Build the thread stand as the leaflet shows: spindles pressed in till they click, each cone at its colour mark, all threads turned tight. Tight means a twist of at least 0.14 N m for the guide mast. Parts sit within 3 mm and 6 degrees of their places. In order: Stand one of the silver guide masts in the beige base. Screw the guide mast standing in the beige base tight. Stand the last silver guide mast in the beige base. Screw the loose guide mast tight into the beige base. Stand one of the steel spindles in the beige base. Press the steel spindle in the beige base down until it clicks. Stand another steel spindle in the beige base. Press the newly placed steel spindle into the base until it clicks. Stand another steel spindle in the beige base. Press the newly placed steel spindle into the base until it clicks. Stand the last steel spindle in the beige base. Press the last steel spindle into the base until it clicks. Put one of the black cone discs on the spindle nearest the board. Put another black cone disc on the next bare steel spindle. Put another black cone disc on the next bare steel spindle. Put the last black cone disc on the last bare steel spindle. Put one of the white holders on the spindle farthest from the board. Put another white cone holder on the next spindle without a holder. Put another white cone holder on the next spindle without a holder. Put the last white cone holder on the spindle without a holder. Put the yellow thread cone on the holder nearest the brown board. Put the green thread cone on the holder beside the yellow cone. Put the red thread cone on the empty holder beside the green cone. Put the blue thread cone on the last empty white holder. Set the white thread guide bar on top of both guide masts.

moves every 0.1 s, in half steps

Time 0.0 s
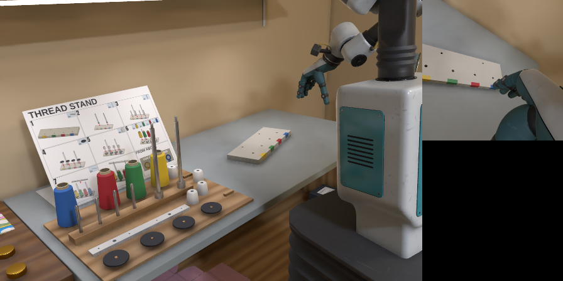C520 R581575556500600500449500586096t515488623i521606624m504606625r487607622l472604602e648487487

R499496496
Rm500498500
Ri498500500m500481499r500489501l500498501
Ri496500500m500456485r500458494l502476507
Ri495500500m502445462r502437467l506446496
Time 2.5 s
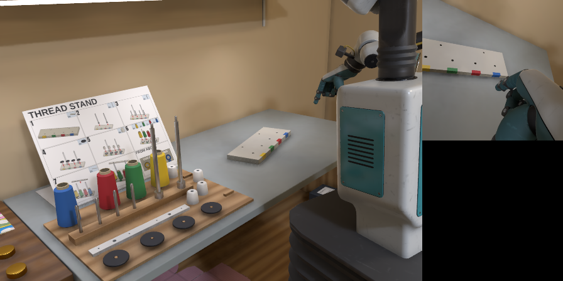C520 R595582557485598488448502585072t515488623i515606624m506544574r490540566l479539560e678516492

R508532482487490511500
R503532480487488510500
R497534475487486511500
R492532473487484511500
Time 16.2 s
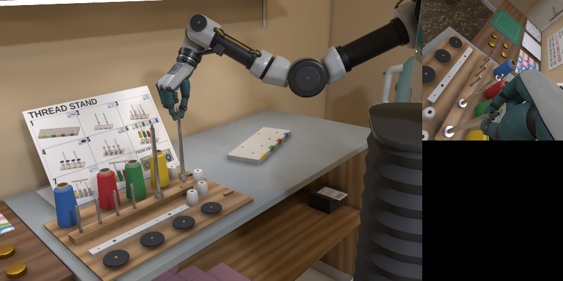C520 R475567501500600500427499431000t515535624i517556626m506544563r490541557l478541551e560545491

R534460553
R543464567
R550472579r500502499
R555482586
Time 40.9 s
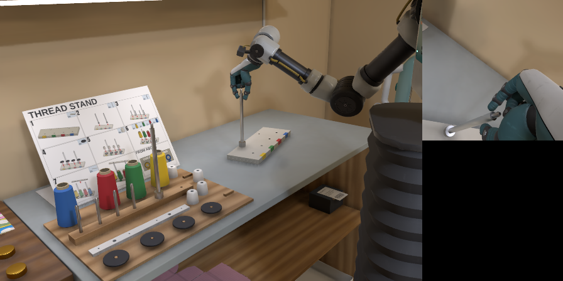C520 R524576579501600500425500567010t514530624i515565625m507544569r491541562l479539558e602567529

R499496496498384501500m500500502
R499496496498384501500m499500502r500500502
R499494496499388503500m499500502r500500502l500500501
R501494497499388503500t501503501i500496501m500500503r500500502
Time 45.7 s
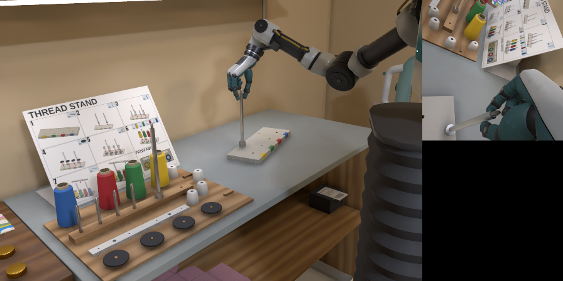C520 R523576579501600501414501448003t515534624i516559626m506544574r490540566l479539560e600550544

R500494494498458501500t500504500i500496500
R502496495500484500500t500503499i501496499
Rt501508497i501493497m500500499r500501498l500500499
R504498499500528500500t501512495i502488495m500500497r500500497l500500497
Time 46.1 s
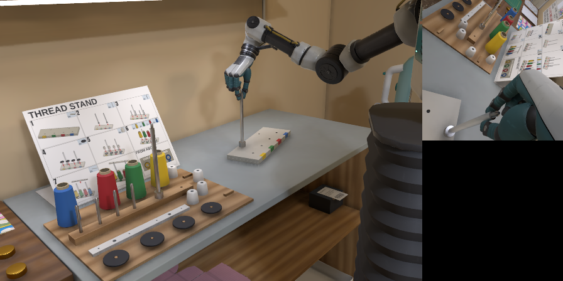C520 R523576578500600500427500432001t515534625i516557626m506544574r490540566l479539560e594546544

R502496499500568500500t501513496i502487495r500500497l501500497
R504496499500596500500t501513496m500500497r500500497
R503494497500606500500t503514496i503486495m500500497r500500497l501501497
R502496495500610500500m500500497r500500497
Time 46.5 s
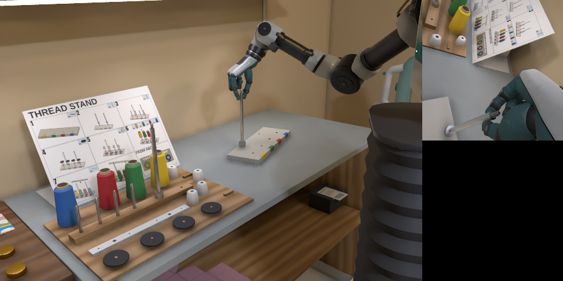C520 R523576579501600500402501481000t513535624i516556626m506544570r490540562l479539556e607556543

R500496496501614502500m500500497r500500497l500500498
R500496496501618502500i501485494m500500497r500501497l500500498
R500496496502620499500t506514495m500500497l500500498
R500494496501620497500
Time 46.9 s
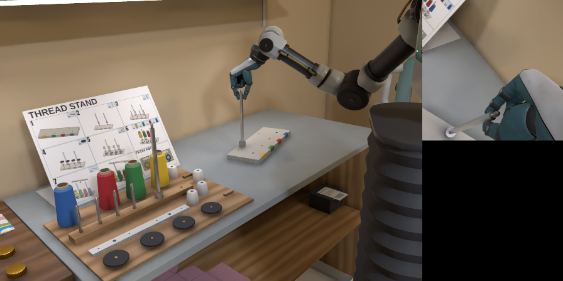C520 R524576579499600500417500555000t512535624i516556626m506544566r490541559l479540553e606566532

R500494494501622497500t507514495m500500497r500501498l500501498
R500496494502622499500
R500494494502622499500t508515495i502487495m500501498
R500494494501602497500t505509498i501492498
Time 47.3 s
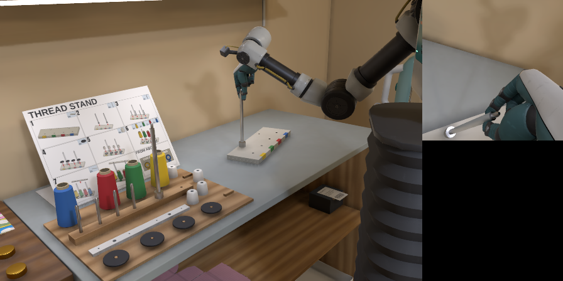C520 R524576579499600500483500598000t512535624i516555625m507544563r490541557l478541551e589567518

R498494494499560498500t501502500i500499500m500500501r500500501l500500501
R498494494499518498500t500498500i500501500
R499496496499496498500t501496500i500503499
R500496496499476498500t502494500i499507499m500500502r500499501l500499501
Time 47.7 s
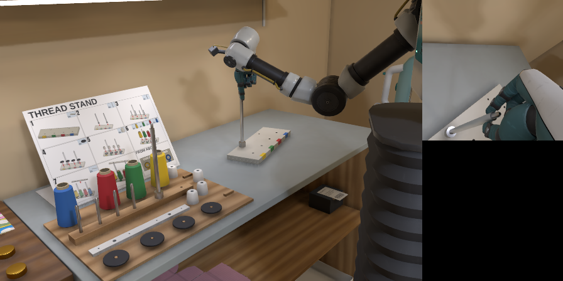C520 R524576578500600500507500600003t512533624i516558626m507544564r491541558l478541552e583564515

R501496497500440500500t502494500i499507499r500498503l500500503
R501496497500406500500t502498500m500497505r500499506l500500503
R502496499500388500500i500502500m500497505l500499503
R501496497500384500500t501501500m500498504l500500502
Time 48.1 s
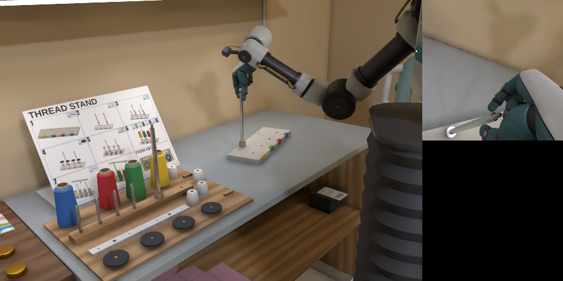C520 R523576578500600500456500590010t514528624i515565625m507542569r491540563l478540555e594568522

R501496497500384500500t501501500m500500502r500500502l500500502
R500496496498384501500m500501502
R500496496498384501500i500499500r499500502l501499503
R499496496498386501500
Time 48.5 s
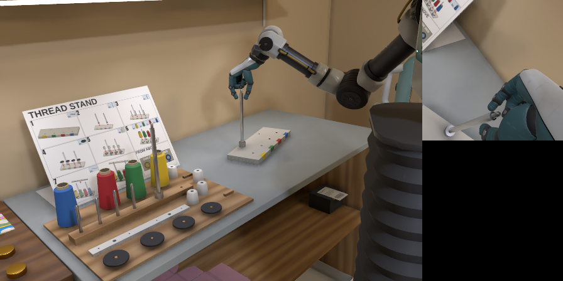C520 R524576578501600500405501532009t515529624i515565625m507542572r490540565l478540558e608563537

R499494496499388503500m499501502
R499494496498390501500t500504500i500496500m499501502
R501494497498390501500
R499496496498398501500t500504500i500496500m500501501
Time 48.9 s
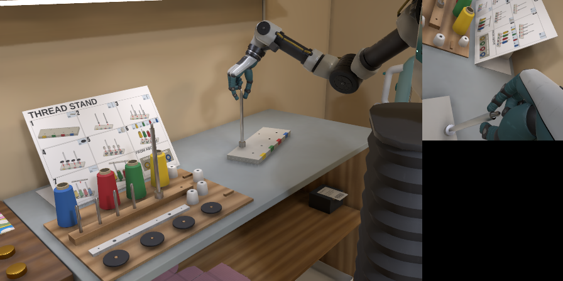C520 R523576579501600501409501460005t515532624i516562625m506543574r490540566l479539559e603552544

R500494496498432501500t500504500i500496500
R500494496498466501500i500496500
R505494496500488500500t500499500i500496500
R503496497500502500500i500496500
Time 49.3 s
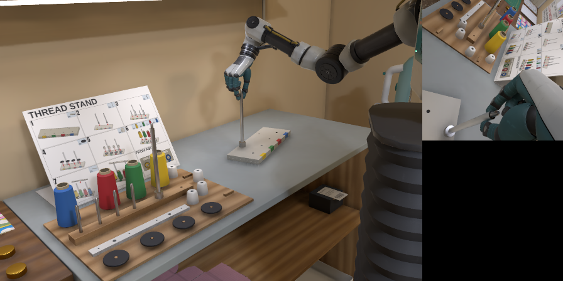C520 R523576578500600500426500432002t515533625i516558626m506544574r490540566l479539559e594546544

R503496497500540500500t500504499i500498499
R502498499500578500500t501509498i501494498m500500498r500501498l500500498
R506496498500602500500m500500497r500500497
R503496497501606502500t502509498i501492497m500500497l501500497
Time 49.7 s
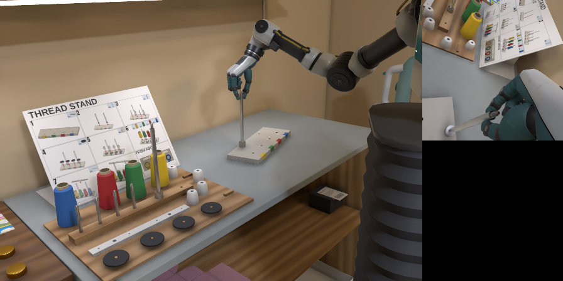C520 R523576579501600500405501468000t514535624i516557625m506544572r490540564l478539558e605553544

R502496495501612502500i502490496m500500497r500500497
R500496494500614500500t504509497i502489496m500500497r500500497l501501498
R500496494500618500500t504511496i502488495m500500497r500500497l501501498
R500496494502620499500t505513496i502487495m500500497r500500497l500500498
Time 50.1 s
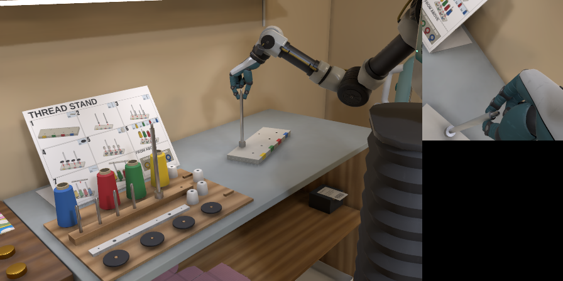C520 R524576579500600499409500543000t512535624i516556625m506544569r490540561l479540555e608564535

R500496494502622499500m500500497l500500498
R500494494502620499500m500500497r500501497l500500498
R500496494501620497500t506513496i502488496m500500497l500501498
R498496494501622497500
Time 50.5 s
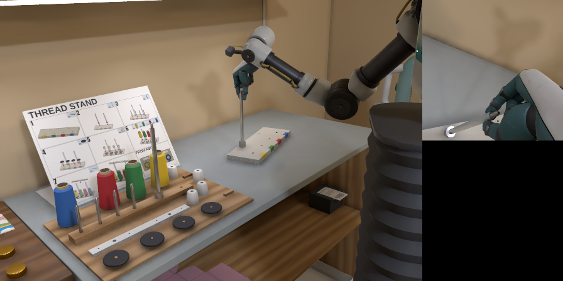C520 R524576579499600499470500595000t512536624i516556625m506544565r490541558l478540552e592568519

R498494494501592497500t507513496m500501498r500501499l500501499
R498494494501548497500
hold
R499494496500502500500m500500499r500501499
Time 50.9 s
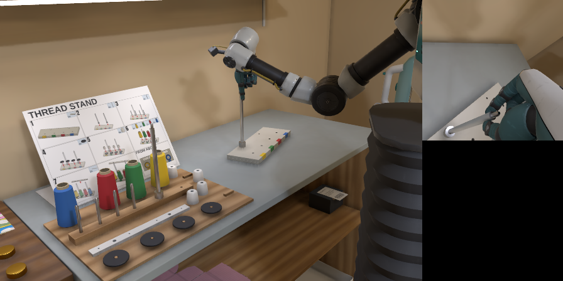C520 R524576578500600500510500599000t512536624i516556625m506545563r490541557l478541552e583563515

hold
R496494495
Rt506510497i501492497
R494496496499496498500t501503499i500498499
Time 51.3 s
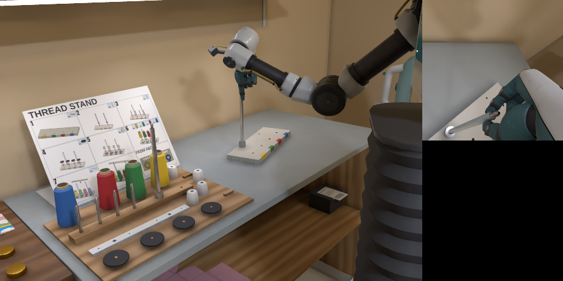C520 R524576578500600500511500599000t512535624i516556625m506545563r490542556l478541551e583563515

R494496496500492500500t500499500i500501500
R494496496500490500500t500497500i500503500
R497496497498482501500t502495500i500505500m500500501r500500501
R499496498497448499500t503494500i499506500m500500502r500498503l500499504
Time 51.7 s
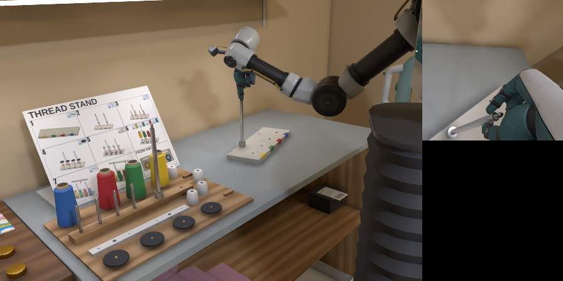C520 R523576578500600500501500600007t512531624i516561625m506545563r490542557l478541552e583564515

R504496499499412498500t503497500m500499507r500498506l500499503
R504496499500390500500m500499504r500499504l501497504
R503496497500384500500m500499507r500500503l501499504
R501496497500382500500m500500505r500500502l501499504
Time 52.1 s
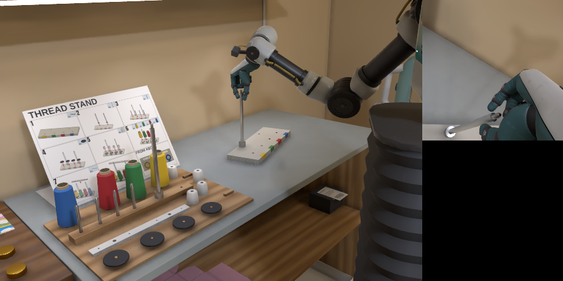C520 R523576579501600500435500576010t515529624i515565626m506543570r490540562l479539557e597568524

R499496496500384500500m500500505r500500502
R499494496498384501500r500500502
R498494494498386501500r500500502l500500501
R500494496497386503500r500500502
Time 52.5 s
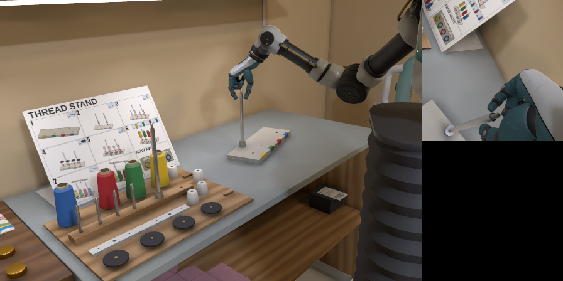C520 R523576578501600501400501509010t515529624i515565626m507544574r490540565l479539559e608561539

R500496496497388503500t500504501i500495500
R501496497498388501500
R499496498498394501500t500504500i500494500
R498494494498426501500t500506500i501494500
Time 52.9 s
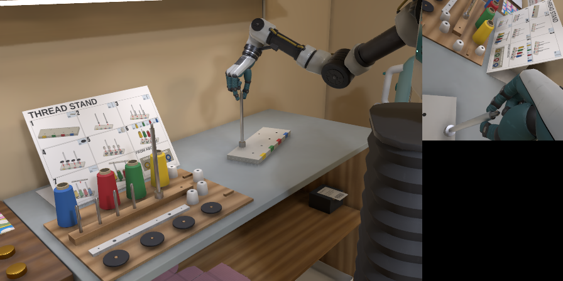C520 R523576579501600500419500441003t515533625i516559626m507544574r490540566l479539559e599550544

R500494496499462503500t500506500i501494500
R502494495500484500500t500501500i501494500
R505496496500496500500t500505498
R503496497502532499500t501510497i501491497m500500499r500500499l500501499
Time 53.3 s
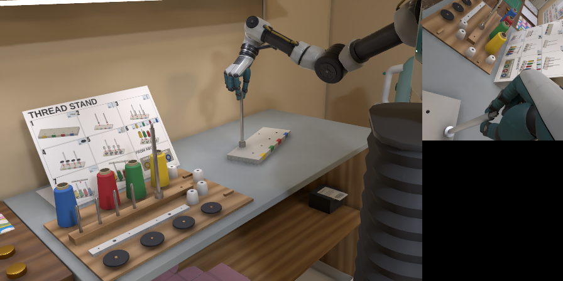C520 R523576578500600500426500433001t514533625i516556627m506544574r490540566l479539559e594545543

R504498499502572499500t502516495i502487494m500500497r500500497l501500497
R504496499500598500500t503518494i503485493l501500497
R503496497501606502500m500500497r500500497l501500497
R502494495501610502500m500500497r500500497l500500497
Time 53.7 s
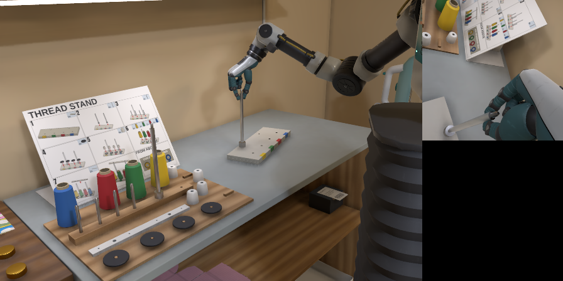C520 R523576579501600500400501491000t511536624i517555626m507544570r490540562l479539556e607556543

R500494494501614502500t506515495m500500497r500500497
R500494494500620500500m500500497r500500497l500500498
R500494494500620500500t508515496m500500497r500500497l500501498
R500494494502622499500
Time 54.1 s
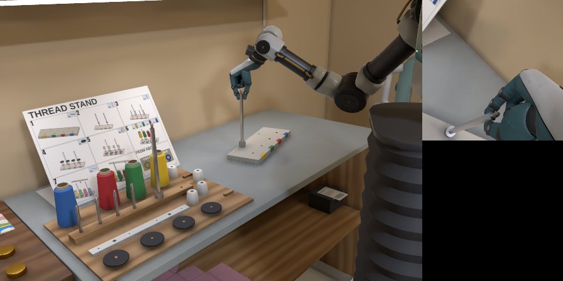C520 R524576579500600499424501565000t510536624i517555626m507544566r491540558l479540553e605566532

R500494494502622499500t510515495i501486494m500500497r499501498l500501498
R499494492502622499500
R497494493502622499500
R497494493502598499500t506509498i501492497
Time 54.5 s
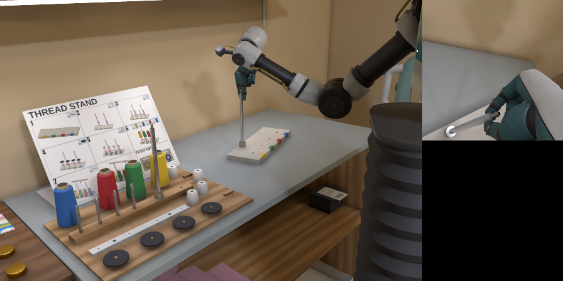C520 R524576579499600499486501599000t510536624i516555625m507544564r490541557l478540552e588566517

R495494493501552497500t501501500i501499500m500500501l500500501
R496494495501514497500t500498500i500501500r500500501
R497494497500496500500t501495500i500503499
R499494496500474500500t502492500i499507499m500500502r500500502l500500501
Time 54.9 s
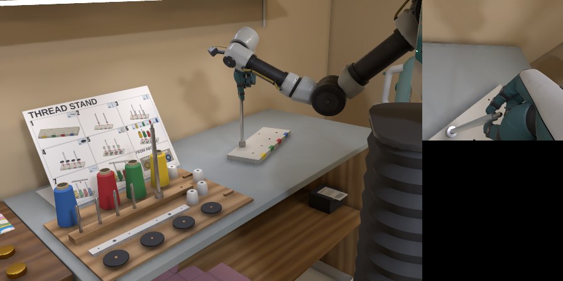C520 R523576578500600500506500600004t510533624i516559625m507544565r490541558l478540552e583563515

R501496497500436500500t504493500i499507499m500499505r500499504l501498503
R504496499500402500500t504497500i499505500m500500504
R504496499500386500500t503500500i500501500m500501504r500499503l501498503
R502494499500384500500m499501503r500500502l500500502
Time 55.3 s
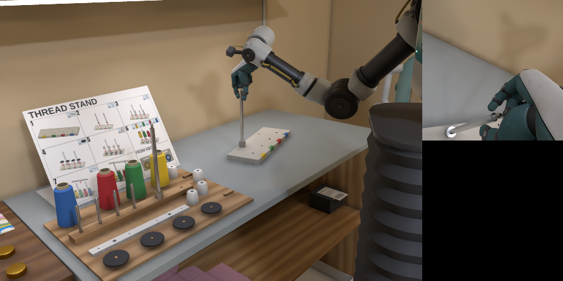C520 R523576578500600500445500584011t514528624i515565625m507544570r490539562l479538556e595568522

R499496498500384500500t501501500r500500502l500500502
R499496496498384501500m500500502r500500502
R499496496498384501500m500500502r500500502l501500502
R500494496498386501500
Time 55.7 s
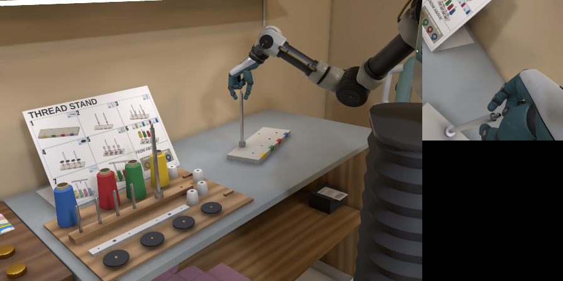C520 R523576578501600500402501522010t515529624i516565625m506544573r490539565l479538558e608563537

R501494497499386503500m500500502r500501501
R501494497499390503500t501504500i500497500r500501501l500501501
R499496498498390501500
R499496496498402501500t500504500i500496500
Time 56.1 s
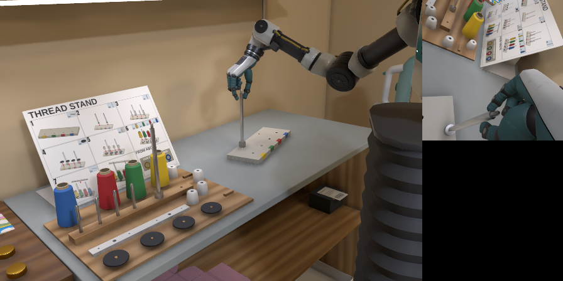C520 R523576579501600501413501450006t515532624i516562625m506544574r490540566l479539559e602552544

R498494494496434501500t500503500i500496500
R500494496498470501500t500504500i500496500
R503494497500488500500t500499500i500496500
R505496496502506499500i501496500
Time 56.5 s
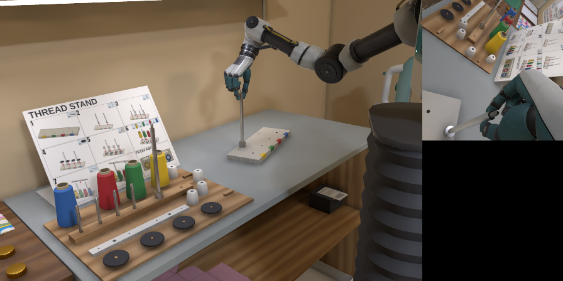C520 R523576578500600500427500432003t515532625i516558625m506544574r490540566l479539560e594545544

R501496497502544499500i501496500
R504496499500582500500i501495500
R504496499501602502500t500506499i500496499m500500499
R505496496501606502500t501511497i501491496m500500497r500500497l500500498
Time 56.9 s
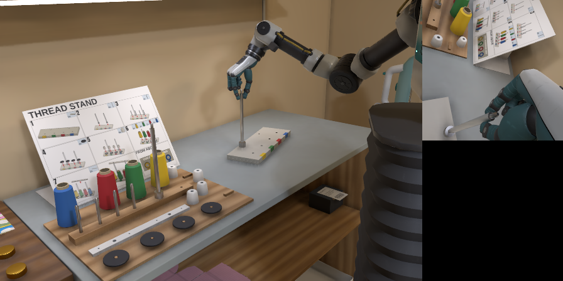C520 R523576579501600500402501479002t514533624i516556626m506544574r490540566l479539559e605554544

R502498495500612500500t501515496i502487494
R500496496500616500500t503514496m500500497r500500497l501500497
R500496496500618500500i503486494m500500497r500500497
R500496496502622499500t506514496m500500497l501501498
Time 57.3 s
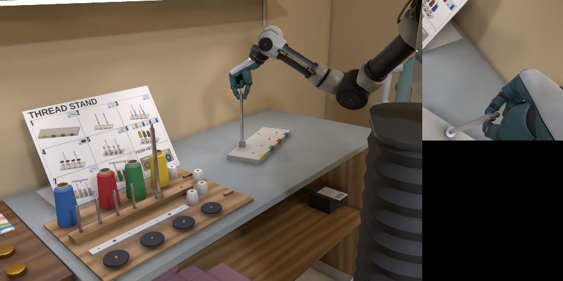C520 R523576579500600499415500553000t511534624i517555625m506544570r490540562l479539556e607564535

R500496496502620499500i502487495m500500497r500500497l500500498
R500496494502622499500m500500497l500500498
R500496494502620499500t508514496m500500497r500501497l500500498
R500496494501620497500
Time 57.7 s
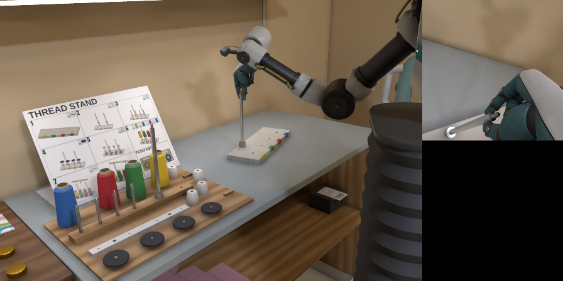C520 R524576579499600500481500598000t511535624i517555625m506544566r490541559l479540554e591567519

R497494493501586497500m500500497r500501498l500501498
R497494493501544497500
hold
Rt509513496m500501499r499501499l500501499
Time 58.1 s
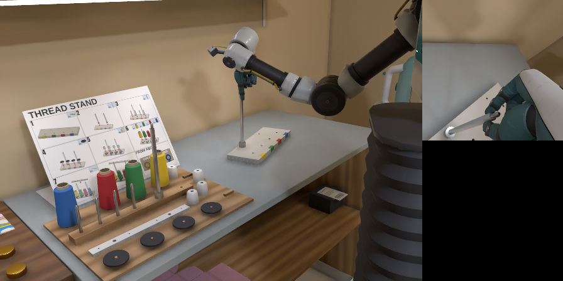C520 R524576578500600501511499599000t512535624i517556625m506544564r490541557l478541552e582563515

hold
Rt506509498i501491497r500501499
R496496495498496501500t501502499i500498499m500499500r501500500l500499500
R499496496498494501500t499498500i500501500r501499501
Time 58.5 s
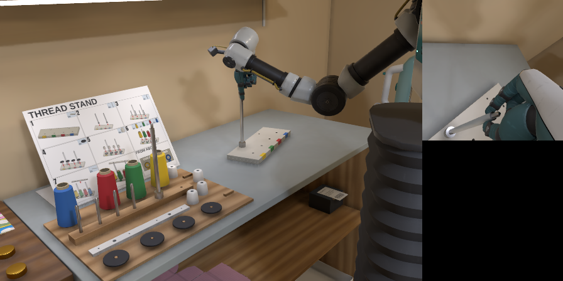C520 R524576578500600500510500600001t511535624i516557626m506545563r490542556l478541551e582563515

R499496496500492500500t500496500i500503500r500499501
R499496496499478498500t501494500i500506499m500500502r500499501l501500501
R501496497499444498500t503495500i499507499m500499505r499500503
R504496499499408498500t503498501i499505500m500499504r500499504l501499505
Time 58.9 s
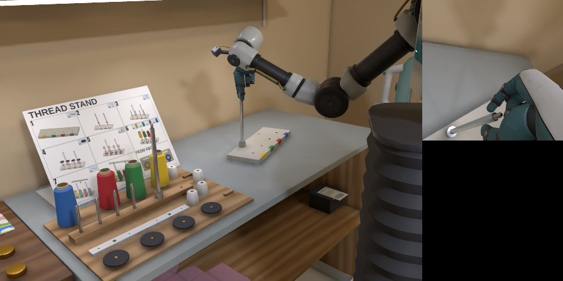C520 R523576578500600500485500599010t513529624i516564625m507544567r490541559l479540553e585565516

R504496499500390500500m500500507l500499504
R502496499498384501500t501501500m500500505r500500505
R501496497498382501500m500500505r500500504l500500502
R499496496498382501500
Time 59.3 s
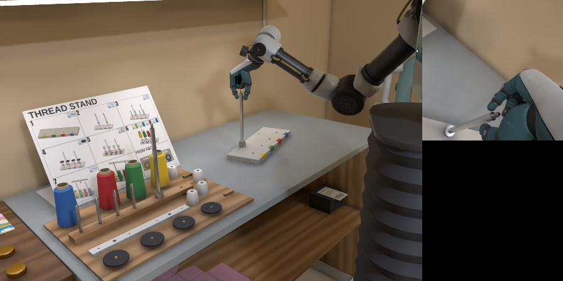C520 R524576579501600500427501568010t514529624i516565625m507543572r490540564l478539557e602567529

R499496496499384503500i499499500r500500502l500500502
R499496496499386503500l500500502
R500494496499386503500
R500494496498388501500t501504500i501495500
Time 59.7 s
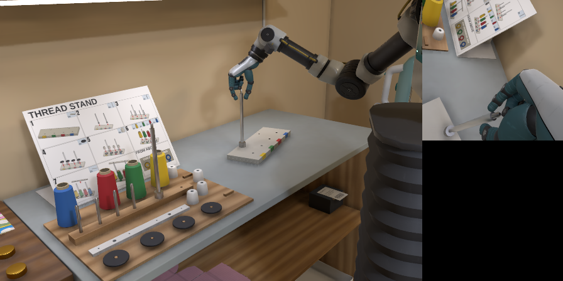C520 R523576578501600501401501488009t514530624i515564626m507543573r490540566l478539559e609558542

R501494497498390501500
R499496498498396501500i501494500
R499494496498428501500t500503500i500495500m500500501
R500494494498464501500t500503500i500495500
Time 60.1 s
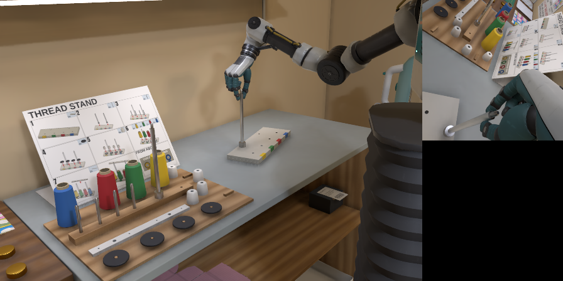C520 R523576579500600500423500437002t515533624i516558626m507543574r490540566l478539559e596547544

R502494495500486500500t500499500i501494500
R505496496500500500500t500501500
R504496499502536499500t500507498i501493497m500500499r500500499
R504498499502574499500t501513496i501489495m500500497r500500497l501500498
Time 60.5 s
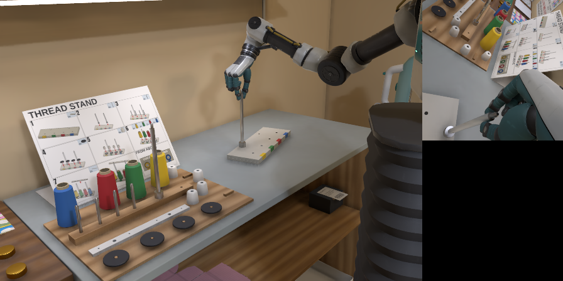C520 R523576578501600500417501444001t514533624i516555626m507543574r490540565l478539559e596547544

R506498498500600500500t502517495i502486494
R505496496501608502500t503515495m500500497r500500497l501501497
R503496497501612502500t505514496i503485494m500500497r500500497
R500496496501616502500t505513496m500500497l500500498
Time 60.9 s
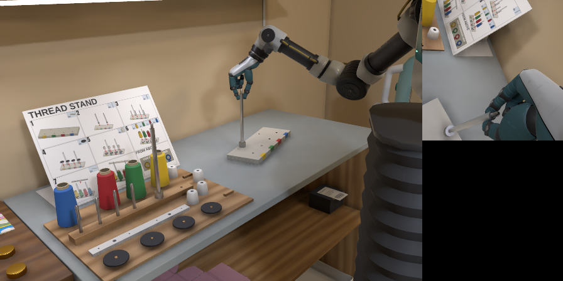C520 R523576579500600500401500512000t513535624i517556626m507543570r491540561l479540556e610559541

R500496496500620500500m500500497r500500497l500500498
R500496494500620500500
R500494494502620499500t506513496m500500497r500500497l500501498
R500494494502622499500
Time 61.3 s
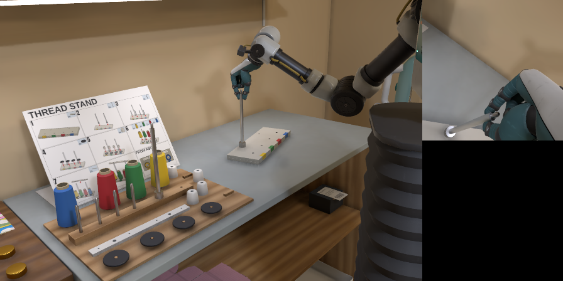C520 R524576579500600499440501580000t512535624i517555626m507543566r491540558l479541553e601568527

R502496493502622499500t508514496m500500497r499501498l500501498
R500496494502622499500
R500494494502594499500t504507498i500493497m500500499
R498494494502550499500t499500500i500499500m500500501r501499501l500500501
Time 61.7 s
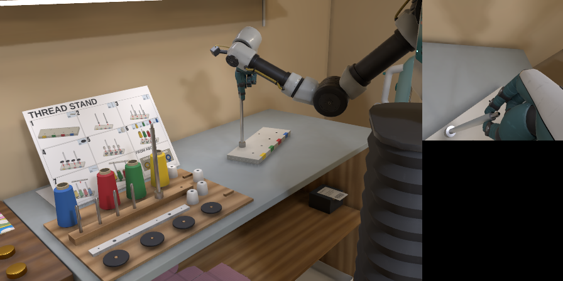C520 R524576578500600500506500600000t511535624i517556626m507543564r490541557l478541552e584564516

R498494494502512499500t500498500i500502500
R499494496500496500500t501495500i500503500
R500496496500470500500t502493500i499507499m500500502r500500502l501499502
R501496497500432500500t503496500i499507499m500500505r499500503l501498503
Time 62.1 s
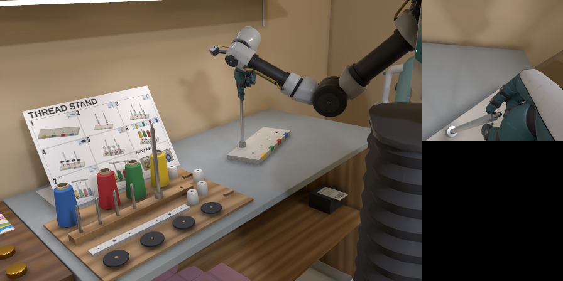C520 R523576578500600500496500600008t512529624i516562625m507543566r491540559l479541554e584564515

R502496499500400500500i499505499m500500504r499499503l500500503
R503494501500388500500i499501500r500500502l500500503
R502496499500384500500t501501500m500500502r500500502
R501496497500384500500r500500502l500500502
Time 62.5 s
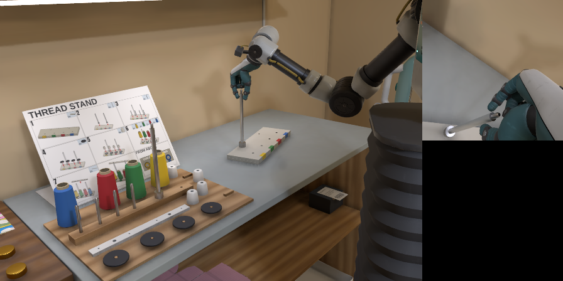C520 R524576579501600500429501570010t514529624i515565625m507543570r490540562l479540557e599568526

R500496496499384503500m499500502r500500502
R499494496499384503500m499500502r500500502l500499501
R499494496498386501500m500500502r500500502
R499494496498388501500m500500502l500499501
